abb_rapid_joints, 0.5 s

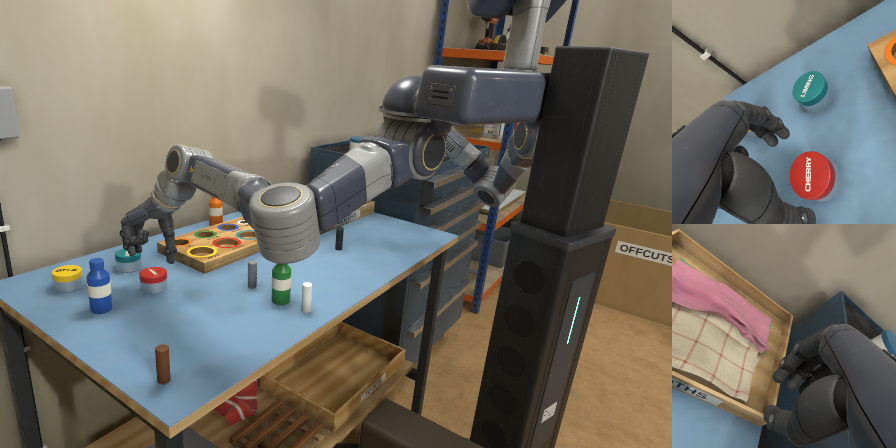R joints 32 55 -49 95 32 -84 17, 594 -157 168, 14 -1 -99, 96 23 13, 24, tips 15 27 124, 21 66 125, 4 66 125, -12 67 122, -27 69 109. L joints 96 74 -86 88 57 -59 28, 434 573 86, 0 0 -100, -84 -54 0, 74, tips 15 -2 125, 23 -91 125, 6 -91 125, -10 -40 66, -21 -39 59. Torso joints 537. Base. Camera -520 827 501, 75 -57 -33, -59 -81 7
T_ROB_R: MoveAbsJ [31.9,55.0,-49.1,94.6,32.3,-83.7,16.9], vmax, fine, tool0;
T_ROB_R: g_MoveTo 23.8;
T_ROB_R: Set_thumb [15.1,27.4,124.2];
T_ROB_R: Set_index [20.8,66.0,125.2];
T_ROB_R: Set_middle [3.8,66.4,125.2];
T_ROB_R: Set_ring [-12.5,66.8,121.7];
T_ROB_R: Set_little [-27.3,68.8,108.8];
T_ROB_L: MoveAbsJ [96.3,74.0,-86.3,88.0,57.5,-59.0,27.7], vmax, fine, tool0;
T_ROB_L: g_MoveTo 73.7;
T_ROB_L: Set_thumb [15.3,-2.5,125.0];
T_ROB_L: Set_index [23.4,-91.0,125.5];
T_ROB_L: Set_middle [5.9,-91.3,125.3];
T_ROB_L: Set_ring [-9.8,-40.4,65.7];
T_ROB_L: Set_little [-21.3,-39.0,59.1];
Set_torso [536.8];
Set_base [0.0,0.0,0.0];

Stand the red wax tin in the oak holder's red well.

T_ROB_R: g_MoveTo 24.0;
T_ROB_R: Set_thumb [15.2,27.2,124.2];
T_ROB_R: Set_index [20.8,66.1,125.2];
T_ROB_R: Set_middle [3.8,66.5,125.1];
T_ROB_R: Set_little [-27.2,69.1,109.2];
T_ROB_L: MoveAbsJ [95.5,71.5,-89.1,85.8,55.0,-55.7,28.2], vmax, fine, tool0;
T_ROB_L: g_MoveTo 74.2;
T_ROB_L: Set_thumb [15.3,-1.9,124.0];
T_ROB_L: Set_index [23.4,-91.8,125.6];
T_ROB_L: Set_ring [-9.8,-40.4,66.7];
T_ROB_L: Set_little [-21.3,-39.0,60.1];
